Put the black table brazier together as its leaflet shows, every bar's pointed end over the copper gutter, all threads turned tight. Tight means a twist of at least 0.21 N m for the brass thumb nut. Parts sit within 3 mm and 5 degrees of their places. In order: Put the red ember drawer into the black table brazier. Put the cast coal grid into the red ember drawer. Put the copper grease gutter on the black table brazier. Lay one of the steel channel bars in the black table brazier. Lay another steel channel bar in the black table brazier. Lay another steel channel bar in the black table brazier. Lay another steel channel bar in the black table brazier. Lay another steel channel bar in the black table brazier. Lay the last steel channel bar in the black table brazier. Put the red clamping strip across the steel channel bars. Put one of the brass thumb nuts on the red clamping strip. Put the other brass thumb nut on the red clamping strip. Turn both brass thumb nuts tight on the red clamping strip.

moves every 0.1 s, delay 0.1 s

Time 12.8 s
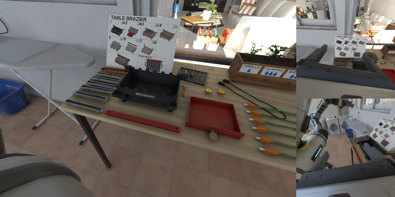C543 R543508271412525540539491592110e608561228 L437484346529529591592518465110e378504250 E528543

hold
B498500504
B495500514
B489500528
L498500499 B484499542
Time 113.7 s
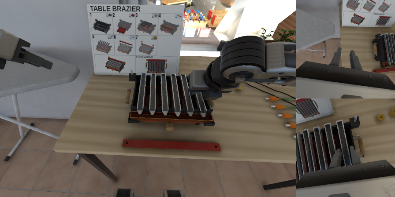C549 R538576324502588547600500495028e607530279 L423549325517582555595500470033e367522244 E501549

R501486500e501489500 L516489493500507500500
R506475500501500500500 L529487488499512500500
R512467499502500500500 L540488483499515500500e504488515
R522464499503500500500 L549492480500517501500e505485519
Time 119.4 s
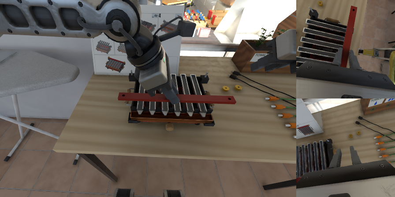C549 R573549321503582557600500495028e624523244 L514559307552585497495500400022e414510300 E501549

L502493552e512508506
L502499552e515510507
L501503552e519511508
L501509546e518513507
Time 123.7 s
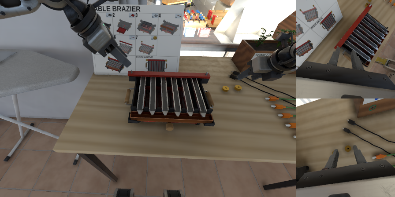C549 R597582349502587550600501495046e621530254 L477553336550584523541500409035e389512285 E501549

L447491489500483500500
L446492489500483500500
L447493489500483500500
L448495489501483500500
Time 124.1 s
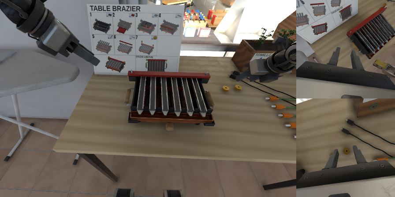C549 R598585351502587550600501495046e621531256 L453549332544583535563500422035e375515267 E501549

L450497489500484500500
L454500490500486500500
L461502492500488500500
L473504495500491500500
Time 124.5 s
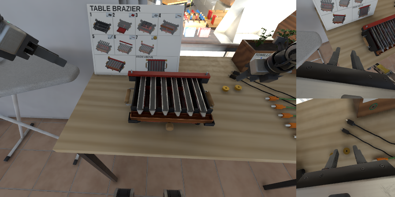C549 R598585351502587550600500495046e621531256 L432547327534582545580500440035e368521249 E501549

L483504497500494500500
L492503498500497500500
hold
hold
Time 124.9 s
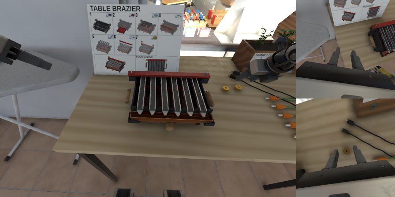C549 R598585351502587550600500495046e621531256 L423549325530582549585500448035e366523242 E501549

hold
R499507498
R498514496e500500500
R499520497e500501500
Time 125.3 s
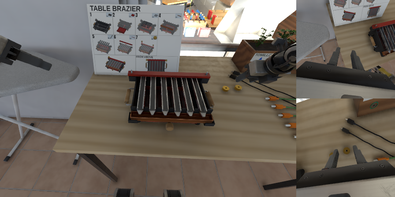C549 R598587350502587550600500495046e621531256 L423549325530582549585500448035e366523242 E501549

R500522499
R500521499
R500516500
R500510500
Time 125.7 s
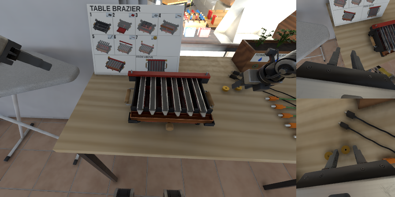C549 R598595350502587550600500495046e621533256 L423549325530582549585500448035e366523242 E501549

R500505500
hold
hold
R500500500500500500460
R500500500500500500460
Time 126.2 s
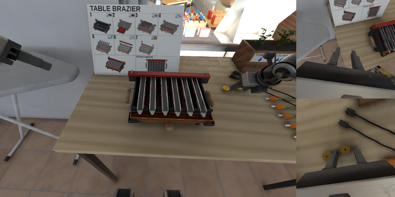C549 R598597350502587550600500495046e620534256 L423549325530582549585500448035e366523242 E501549

R500500500500500500460
R500500500500500500490
R500500500500500500490
R500500500500500500490
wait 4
R497493501
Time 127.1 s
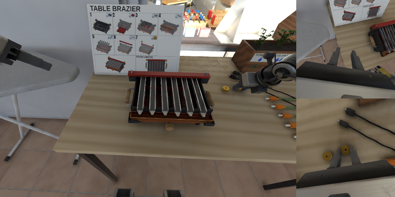C549 R598597350502587550600500495027e620534256 L423549325530582549585500448035e366523242 E501549

R494484502
R486475505
R477471509
R467470513
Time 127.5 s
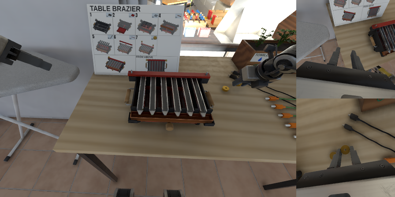C549 R593590352502587550600500495027e620532257 L423549325530582549585500448035e366523242 E501549

R460473514
R455477514e484492530
R453480514e481494531
R451482512e477495533
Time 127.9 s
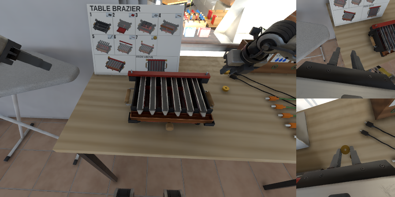C549 R576578357502587550600500495027e615530268 L423549325530582549585500448035e366523242 E501549

R450485510
R450485508
R449486507
R449488504
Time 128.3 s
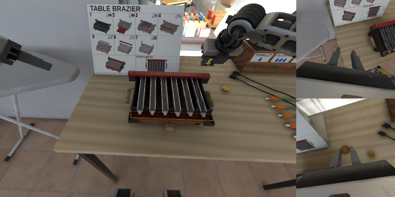C549 R554572362502587550600500495027e605528281 L423549325530582549585500448035e366523242 E501549

R448489501
R448490498
R448490495e466492521
R448491492e465491519
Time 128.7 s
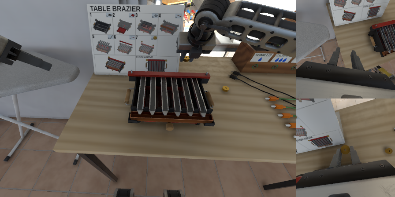C549 R532567362502587550600500495027e591526292 L423549325530582549585500448035e366523242 E501549

R448492490e463491517
R449494488e462493515
R450493485e461495513
R450494483
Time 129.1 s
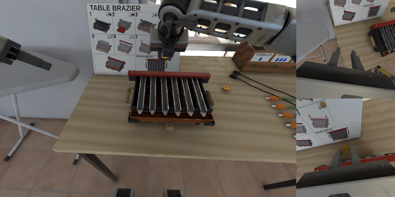C549 R510564357502587550600500495027e576523300 L423549325530582549585500448035e366524242 E501549

R451497481
R453499481
R458501481
R468504485
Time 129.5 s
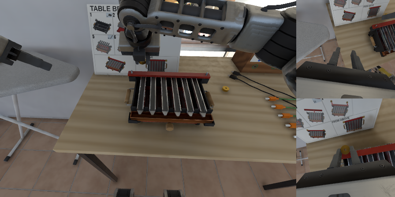C549 R489563349502587550600500495027e559522303 L423549325530582549585500448035e366523242 E501549

R478504489
R489503494
R496501498
hold
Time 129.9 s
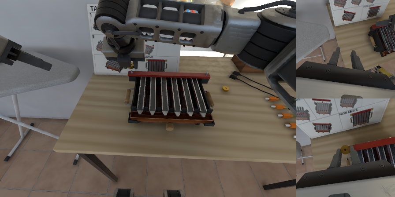C549 R481564346502587550600500495027e550522304 L423549325530582549585500448035e366523242 E501549

hold
R501503500
R501505501
R501507501
R500508500
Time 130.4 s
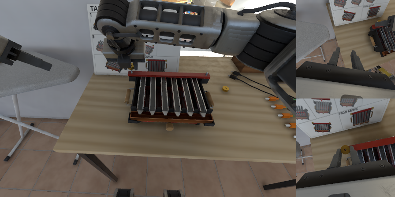C549 R481565346502587550600500495027e550523304 L423549325530582549585500448035e366523242 E501549

R500508500
R500507500500501499500
R500504500
R500501500500500500500
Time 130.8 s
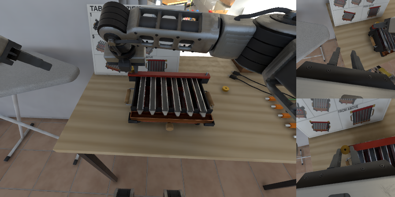C549 R481569346503587550600500495027e550524304 L423549325530582549585500448035e366523242 E501549

hold
hold
R500501500500500500510
hold
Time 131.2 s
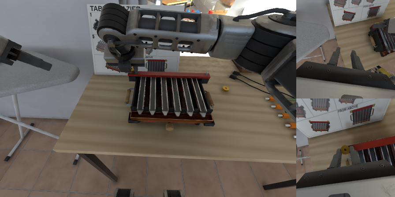C549 R481569346503587550600500495027e550524304 L423549325530582549585500448035e366523242 E501549

hold
hold
R500496500
R501490501
R505484503499499500500
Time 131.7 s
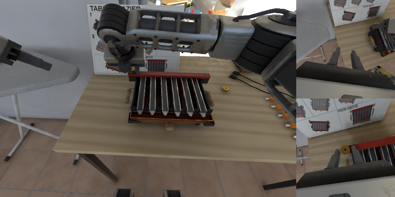C549 R481569346503587550600500495037e550524304 L423549325530582549585500448035e366523242 E501549

R511481506498498500500
R521483512496497500509
R532489518495495500500
R541497520494493500500
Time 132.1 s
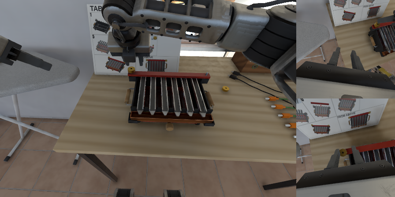C549 R486561348502588547600500497046e554521304 L423549325530582549585500448035e366523242 E501549

R546503521493493500500
R548507520493493500500
R549509518493493499500
R550510514493493499500
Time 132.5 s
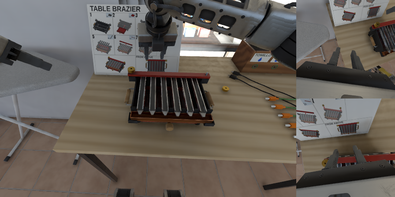C549 R505562357497592538600500508046e569522302 L423549325530582549585500448035e366523242 E501549

R550511511493493499500
R552512508493493499500
R552513504493493498500
R552514500493492498500
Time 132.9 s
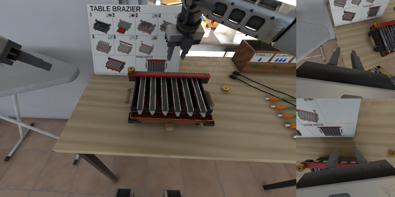C549 R527567362495596528598500518046e581525298 L423549325530582549585500448035e366523242 E501549

R552514497493492498500
R552514494493493498500
R551515491493493498500
R551515488493493497500
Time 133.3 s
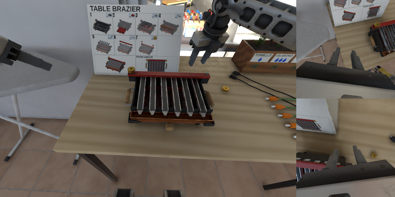C549 R549573361495598517596500529046e592528292 L423549325530582549585500448035e366523242 E501549

R550516485493493497500
R548517484493493497500
R545519483494493497500
R537517485495494497500
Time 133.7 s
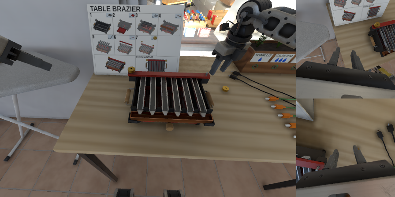C549 R571580355497600506592500539046e601530285 L423549325530582549585500448035e366523242 E501549

R527515489496496498500
R516510494498498499500
R506504497499499499500
hold
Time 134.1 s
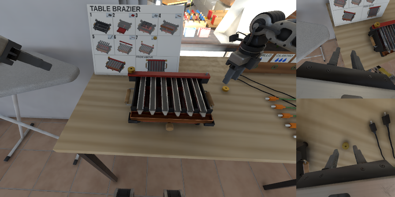C549 R583586350499600500589500545046e605532281 L423549325530582549585500448035e366523242 E501549

R499500501
hold
R500500500
R500503499
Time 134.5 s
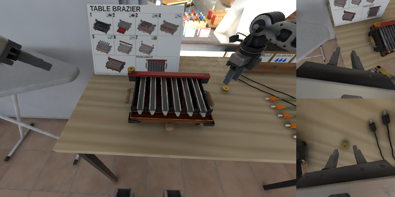C549 R583586350500600500589500545046e605532281 L423549325530582549585500448035e366523242 E501549

R499510497
R499517496
R500521498
R500521500
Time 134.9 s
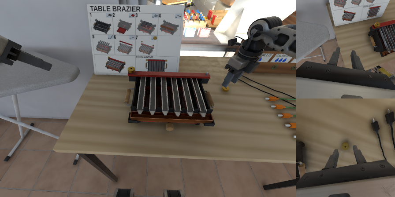C549 R583590349500600500589500545046e605533280 L423549325530582549585500448035e366523242 E501549

R500518500
R500513500
R500507500
R500503500
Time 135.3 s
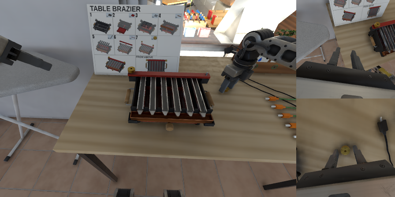C549 R583598348500600500589500545046e605536280 L423549325530582549585500448035e366523242 E501549

R500501500
hold
R500500500500500500460
R500500500500500500460
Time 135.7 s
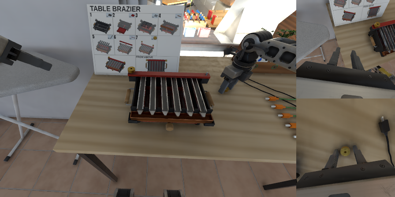C549 R583599349500600500589500545046e605537280 L423549325530582549585500448035e366523242 E501549

R500500500500500500460
hold
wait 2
R499493500 L508501504498499501508
R499483500500499500500 L519502508495499503500
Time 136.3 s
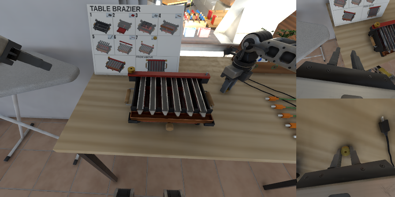C549 R583599349500600500589500545025e605537280 L423549325530582549585500448035e366523242 E501549

R498472500500497500500 L531504512492498505500e511481543
R495463499500495500500 L539506514490497506500e519475553
R490457498500494500500 L545506516489497507500
R485455497499494500500 L547507517488497507500
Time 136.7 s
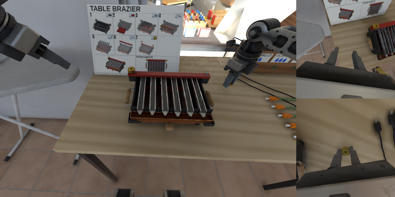C549 R582588348500600500587500549025e606533280 L435551330523589540587500450043e371516259 E501549

R478458496499494500500 L548508517487496506500
R472463494500493500500 L549508517487496506500
R466469492500493500500e491484508 L549509517488497506500
R462477492499494500500 L548510516488497506500e558490541
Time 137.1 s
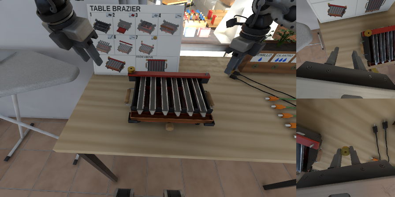C549 R573569347500600500582500557025e604526282 L456554337512596523589500455043e390507284 E501549

R459488492499494500500 L545512515488497506500e559495535
R461498492500494501500 L541514514489497505500e556501528
R471505494500495501500 L531514511491498504500
R481507496 L521511507494498503500
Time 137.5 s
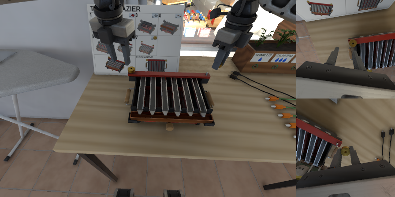C549 R556563343500600500576500565025e599522287 L475559344502600506592500460043e415505299 E501549

R490505498500499500500 L510506504497499501500
R497502499 L503502501
hold
hold
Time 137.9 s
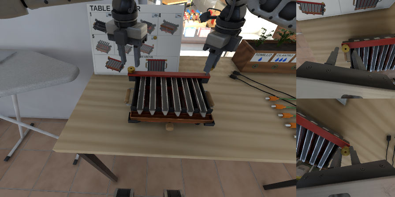C549 R551565342500600500575500567025e597523288 L481562346500600499592500461043e423507303 E501549

hold
R500500500
R500501500
R500504500500499500500
R500507500
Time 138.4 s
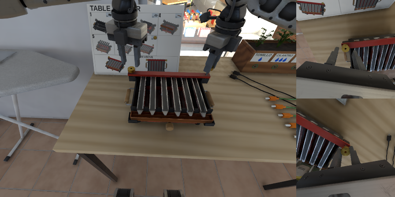C549 R551566342500600500575500567025e597523288 L481562346500600500592500461043e423507303 E501549

R500508500
R500507500
R500507500
R500506500
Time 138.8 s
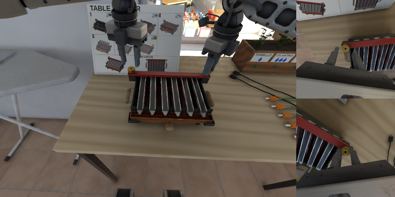C549 R551569342500600500574500567025e597525288 L481562346500600500592500461043e423507303 E501549

hold
hold
R500501500500500500511
hold
hold
